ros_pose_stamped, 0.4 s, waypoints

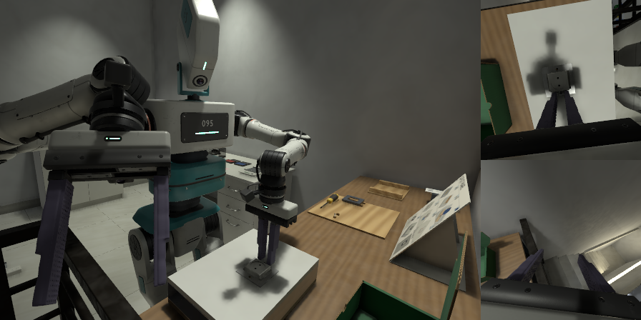R 553 -457 1119, 56 -32 -76, -50 -87 0, 88. L 459 -46 901, 0 0 -100, -100 -3 0, 19. Base. Camera 784 -521 1296, -66 72 -23, 73 68 4
right_pose: {position: {x: 0.5528, y: -0.4569, z: 1.1188}, orientation: {x: 0.908, y: -0.242, z: 0.331, w: 0.089}}
right_gripper: {position: 0.0880}
left_pose: {position: {x: 0.4594, y: -0.0463, z: 0.9010}, orientation: {x: 0.716, y: -0.698, z: 0.000, w: 0.003}}
left_gripper: {position: 0.0189}
base: {forward: 0.0000, left: 0.0000, turn_left: 0.000}

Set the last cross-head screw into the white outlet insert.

right_pose: {position: {x: 0.5531, y: -0.4562, z: 1.1188}, orientation: {x: 0.908, y: -0.242, z: 0.331, w: 0.089}}
left_pose: {position: {x: 0.4569, y: 0.0263, z: 0.9295}, orientation: {x: 0.720, y: -0.694, z: -0.002, w: 0.001}}
left_gripper: {position: 0.0219}
